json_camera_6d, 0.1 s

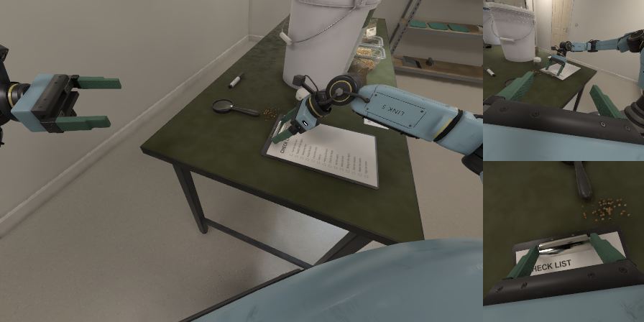R 125 -102 615, -57 33 75, 39 -70 60, 100. L -263 -118 380, 97 -8 21, 19 80 -57, 110. Camera 418, 0 -66 -75
{"right": {"position": [0.125, -0.102, 0.615], "rotation": [-0.722, -0.636, -0.273, 0.387, -0.698, 0.602], "gripper": 0.100}, "left": {"position": [-0.263, -0.118, 0.380], "rotation": [0.119, -0.599, -0.792, 0.190, 0.797, -0.574], "gripper": 0.110}}

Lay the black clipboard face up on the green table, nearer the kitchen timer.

{"right": {"position": [0.126, -0.096, 0.620], "rotation": [-0.716, -0.643, -0.273, 0.388, -0.691, 0.610], "gripper": 0.085}, "left": {"position": [-0.263, -0.118, 0.380], "rotation": [0.119, -0.598, -0.792, 0.189, 0.797, -0.573], "gripper": 0.110}}
